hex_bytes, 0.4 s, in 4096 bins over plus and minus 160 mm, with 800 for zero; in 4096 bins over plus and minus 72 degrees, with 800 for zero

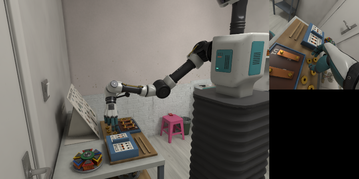R -126 433 905, 0 100 0, 11 0 -99, 35, tips 15 22 124, 24 72 125, 6 72 125, -10 40 66, -22 39 60. Base. Camera 493, -1 23 97, 100 3 0

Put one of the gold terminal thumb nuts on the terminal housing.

82781A9677F27F2800B077FF8478008007DE7FE8007E18008047FF7E98067FF7F8800800800
